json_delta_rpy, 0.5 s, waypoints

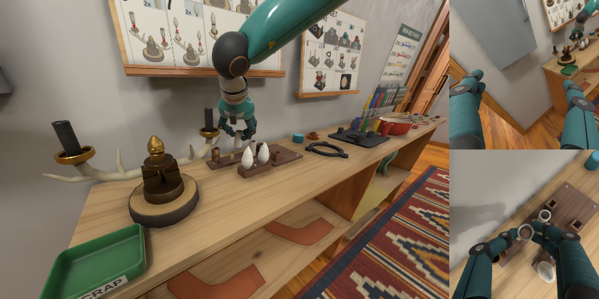R 557 -300 920, 45 -39 -80, -67 -74 -1, 18, tips 0 -17 145, 12 18 146, -12 18 147. L 169 443 1155, 88 -43 -20, -47 -78 -41, 126, tips 0 75 145, 12 -74 147, -12 -74 147. Base. Head -29 25. Camera 189 -45 1070, 79 -45 -42, -49 -87 0

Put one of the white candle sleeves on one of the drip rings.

{"right": {"position": {"x": -30.7, "y": 66.3, "z": 79.0}, "rotation": {"roll": -2.9, "pitch": -2.4, "yaw": 11.6}, "grip": 0.02, "thumb": {"thumb_x": 0.0, "thumb_y": 9.0, "thumb_z": -3.6}, "index": {"index_x": 0.0, "index_y": -6.8, "index_z": -2.0}, "middle": {"middle_x": 0.0, "middle_y": -7.5, "middle_z": -2.6}}, "left": {"position": {"x": -0.2, "y": 0.0, "z": 0.0}}, "base": {"forward": 0.0, "left": -0.2, "turn_left": 0.0}}
